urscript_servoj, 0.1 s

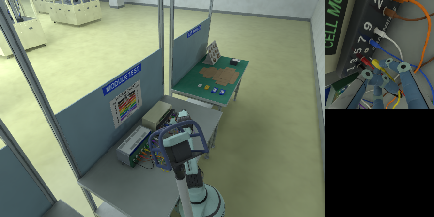R joints 61 28 91 52 49 90, 385 -464 78, 52 -1 -85, -85 3 -52, 18, tips 0 29 102, 11 0 143, -11 0 143. Torso joints 130. Base. Camera -235 744 1350, 40 -69 -61, -87 -49 -1
servoj([1.0597, 0.4929, 1.5933, 0.9092, 0.8555, 1.5661])
rq_move(223)
set_thumb([0.000, 0.029, 0.102])
set_index([0.011, 0.000, 0.143])
set_middle([-0.011, 0.000, 0.143])
set_torso([0.130])
set_base([0.000, 0.000, 0.0000])

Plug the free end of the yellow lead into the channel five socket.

servoj([1.0337, 0.5332, 1.5746, 0.9320, 0.8222, 1.5560])
rq_move(249)
set_thumb([0.000, 0.028, 0.102])
set_index([-0.007, -0.002, 0.134])
set_middle([0.006, -0.002, 0.134])
